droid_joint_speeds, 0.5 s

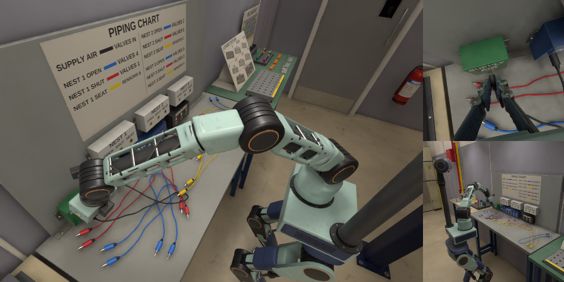R joints -45 52 -9 64 -12 46 47, 634 408 61, 42 0 -91, 1 -100 0, 13. Torso joints 327. Base. Camera 205 568 696, 27 -69 -67, -90 -43 8

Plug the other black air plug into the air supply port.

[0.06, 0.11, 0.02, -0.20, 0.02, 0.08, -0.06, 1.00, 0.000, 0.000, 0.000, 0.000]
